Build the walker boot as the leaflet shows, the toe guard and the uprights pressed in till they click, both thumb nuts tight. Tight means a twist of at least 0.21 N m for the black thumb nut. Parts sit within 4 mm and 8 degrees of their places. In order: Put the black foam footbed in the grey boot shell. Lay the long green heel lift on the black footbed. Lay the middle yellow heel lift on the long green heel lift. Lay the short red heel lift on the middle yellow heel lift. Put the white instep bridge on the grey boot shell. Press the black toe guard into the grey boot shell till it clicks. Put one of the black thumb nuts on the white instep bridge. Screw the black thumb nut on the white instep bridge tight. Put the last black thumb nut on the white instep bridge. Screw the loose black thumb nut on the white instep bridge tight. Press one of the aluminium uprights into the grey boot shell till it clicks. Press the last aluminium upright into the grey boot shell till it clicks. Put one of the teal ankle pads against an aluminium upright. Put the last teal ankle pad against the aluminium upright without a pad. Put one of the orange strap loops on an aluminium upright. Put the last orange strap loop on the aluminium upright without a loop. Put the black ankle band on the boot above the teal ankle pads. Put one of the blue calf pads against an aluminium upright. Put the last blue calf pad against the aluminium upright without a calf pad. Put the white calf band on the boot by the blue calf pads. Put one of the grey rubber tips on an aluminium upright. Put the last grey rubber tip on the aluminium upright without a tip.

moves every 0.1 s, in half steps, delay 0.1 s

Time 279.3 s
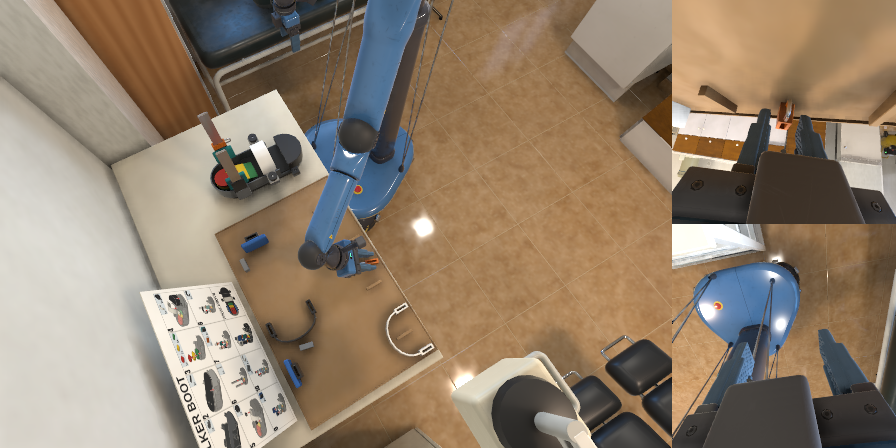C570 R461758509500600500451500587072e531696548 L524776318569572510486500599030e513703380

hold
L500500500
L500500500500500500470
hold
hold
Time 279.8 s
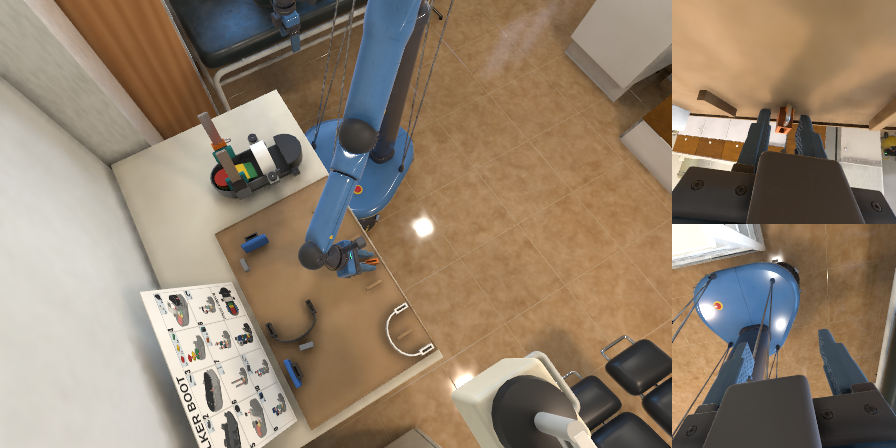C570 R461758509500600500451500587072e531696548 L524777319569572510486500599030e513702380

hold
hold
hold
L500498500
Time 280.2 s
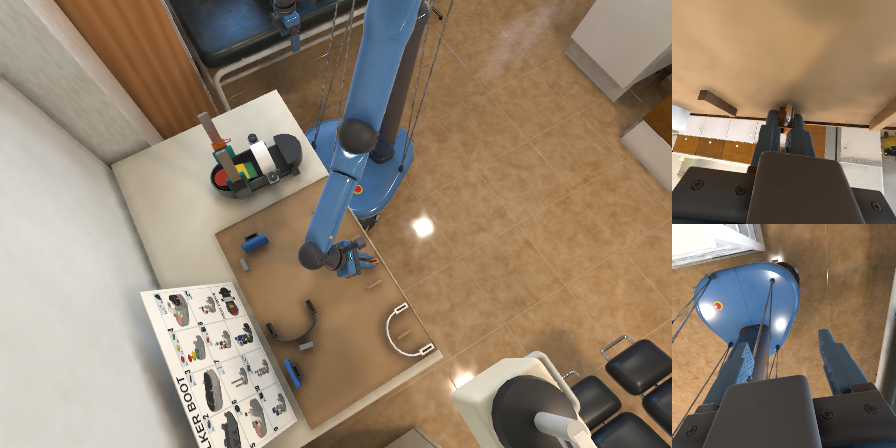C570 R461758509500600500451500587072e531696548 L524777318569572510486500599013e513702380

L500486500
L500472500
L500460502
L500450502
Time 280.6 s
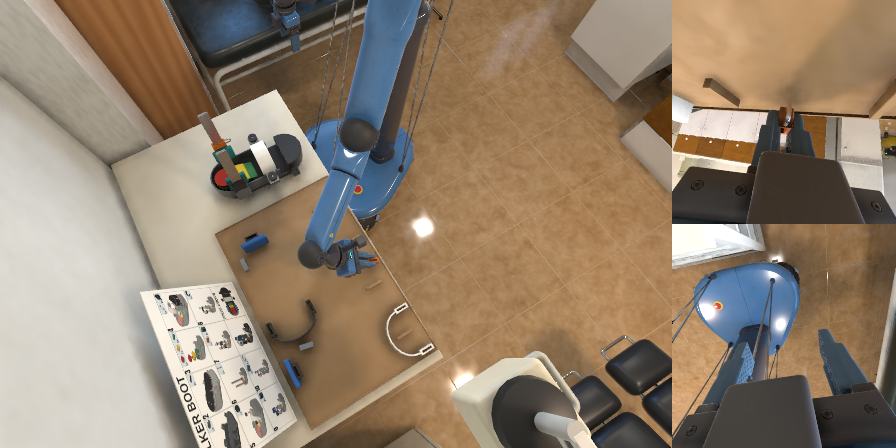C570 R461758509500600500451500587072e531696548 L524773318569572510486500599013e514704382

L500456502
L500470500
L500486500
hold
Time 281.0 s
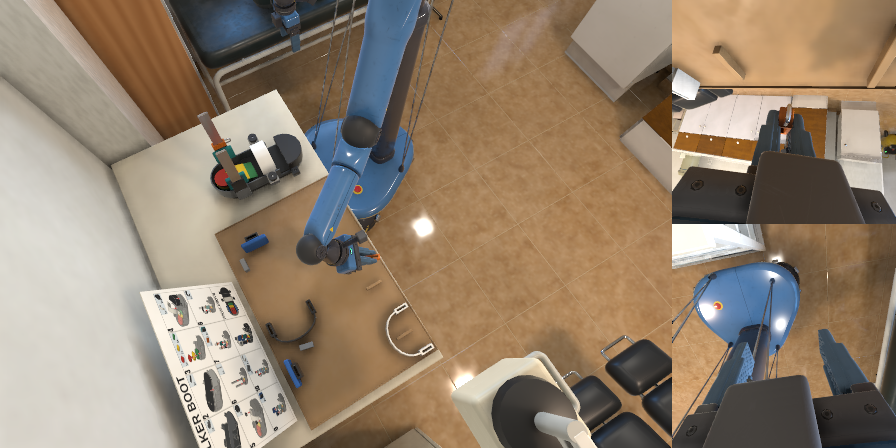C570 R461758509500600500451500587072e531696548 L524764319569572509486500599013e515706385

hold
L477492496
L451482493
L426476490
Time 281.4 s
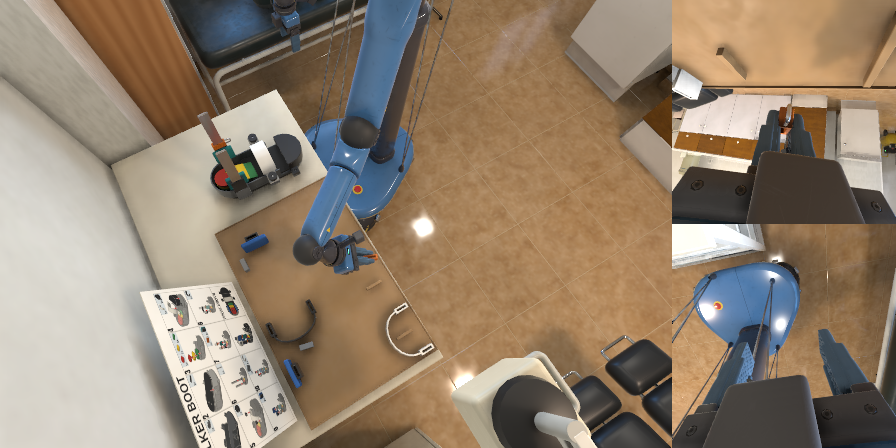C570 R461758509500600500451500587072e531696548 L521763318569572510486500599013e514705384

L414474487
L406472486500502502500
L400472489500506504500
L395472493503516506500
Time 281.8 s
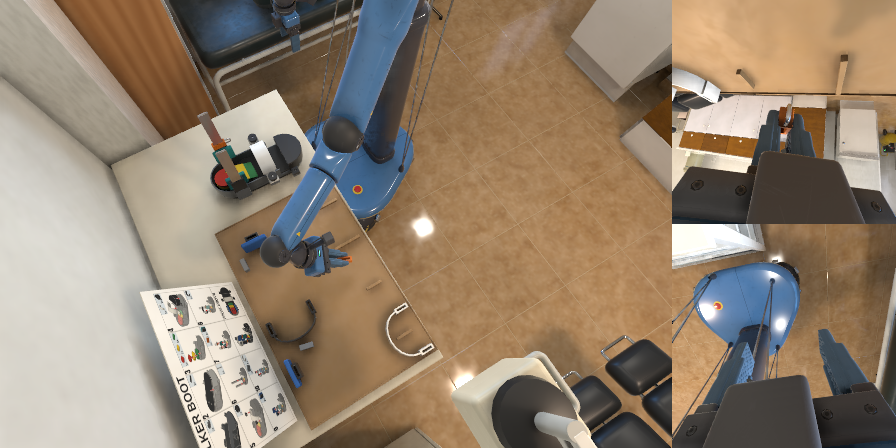C570 R461758509500600500451500587072e531696548 L501757315569572509487500599013e504698377

L391472496503528508500
L386474504505540513500
L381476513506552515500
L380474521505558513500
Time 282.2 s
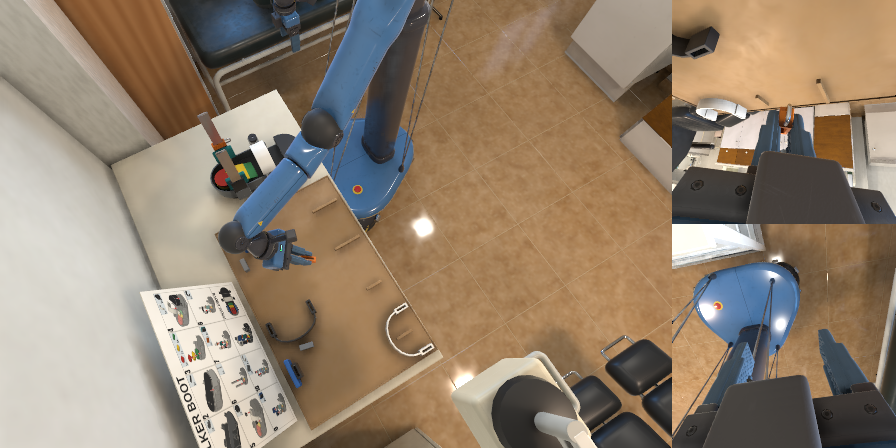C570 R461758509500600500451500587072e531696548 L476752315563577494513497599013e492691377

L380472529505560513500
L385468536505560512500
L388466544503560510500
L391464550503560510500
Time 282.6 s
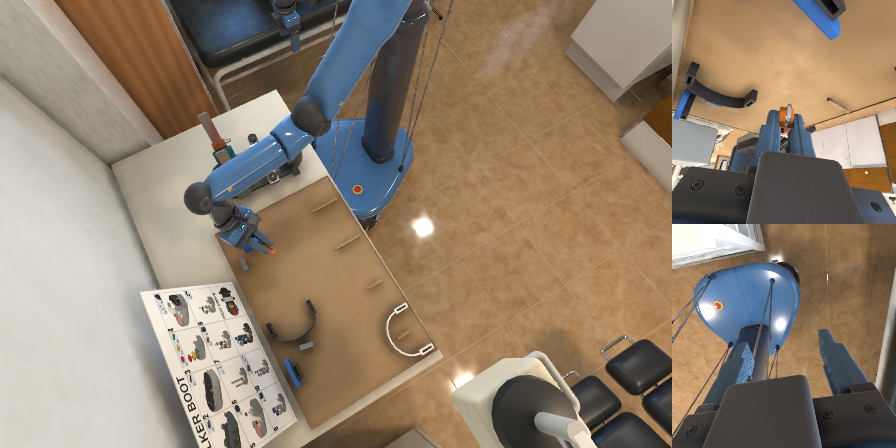C570 R461758509500600500451500587072e531696548 L450745322548583471556496583013e485694387

L395462557503560508500
L400460565501558506500
L403458573498558504500
L410456578496560504500
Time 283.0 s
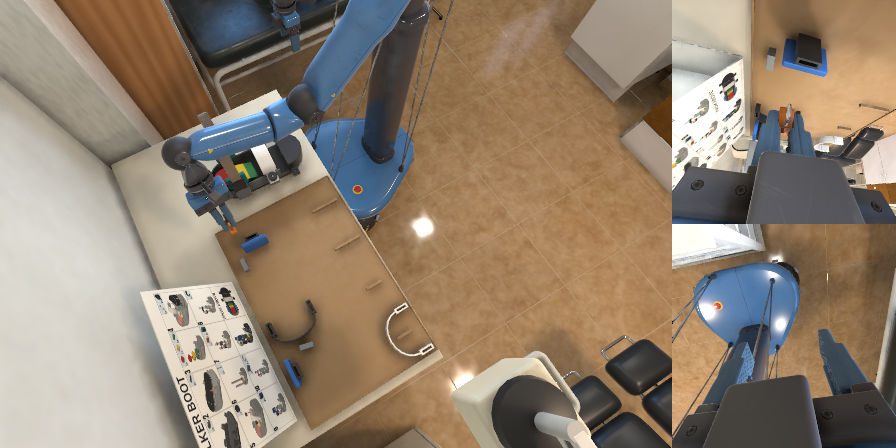C570 R461758509500600500451500587072e531696548 L427736336526585455587499549013e482696398

L416452581496558504500
L423452587494558505500
L429450592492558503500
L436448597490556503500
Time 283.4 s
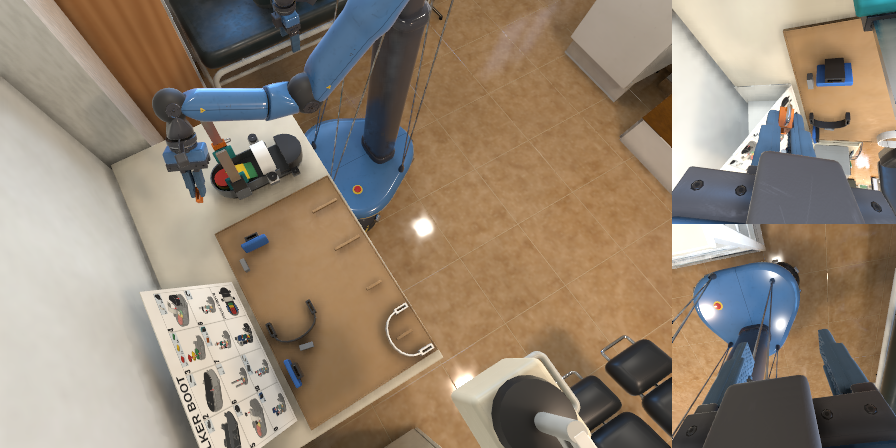C570 R461758509500600500451500587072e531696548 L408726355500584445600503505013e481699409

L442446601490556503500
L451444602488556503500
L457444603488554503500
L465446604486552503500
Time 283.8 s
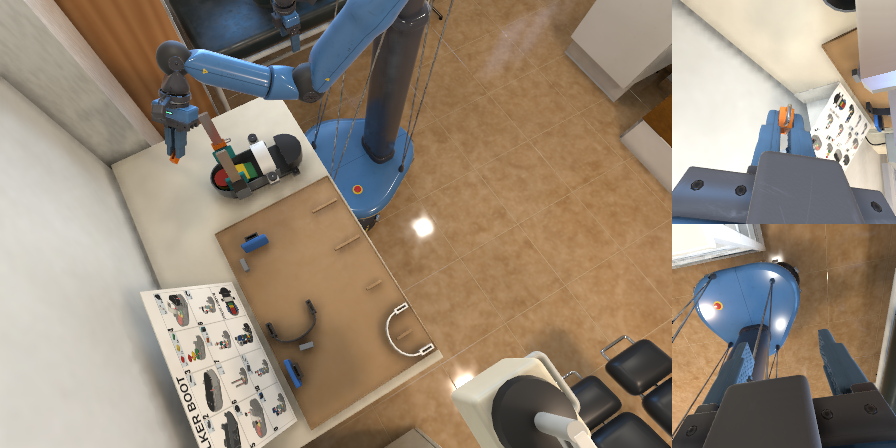C570 R461758509500600500451500587072e531696548 L396713377474578443593503462013e482702418

L472448597486548503500
L482460572490536503500
L489476545494524501500
L496490521496512500500
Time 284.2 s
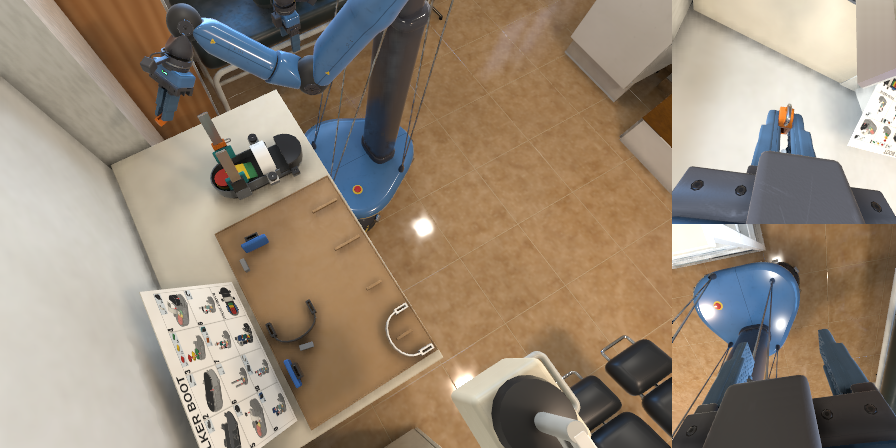C570 R461758509500600500451500587072e531696548 L391703396455573448576501435013e484703426

hold
hold
L500500500
B499504498
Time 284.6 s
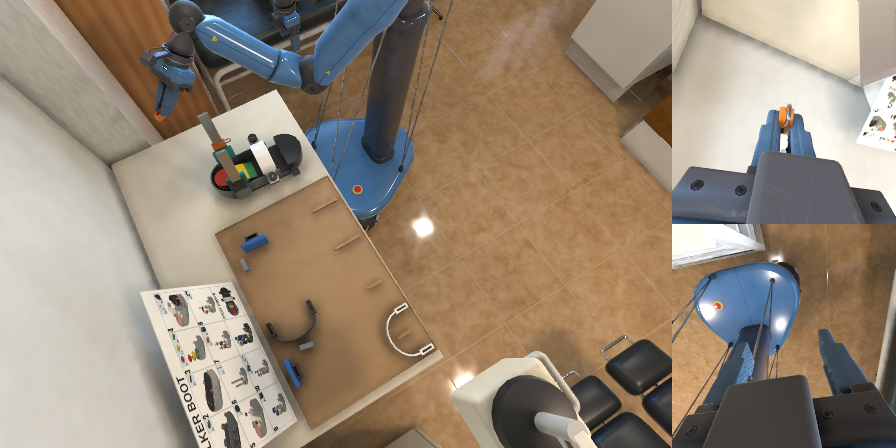C570 R461758509500600500451500587072e531696548 L390703398453572449574500433013e485704427

L500498500 B497509495
B495516491
B493522487
B491529483
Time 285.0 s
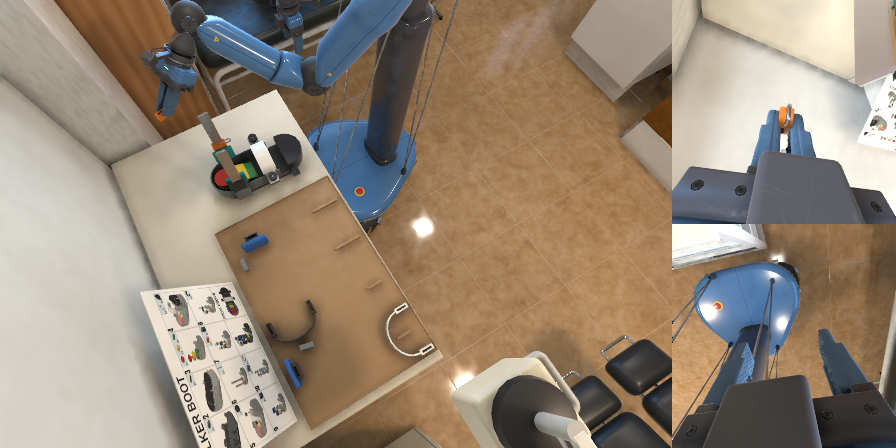C570 R465758507500600500452501588072e535696545 L392703397452572449573499431013e487704425

B489534481
B487539478
B487542475
B486545473
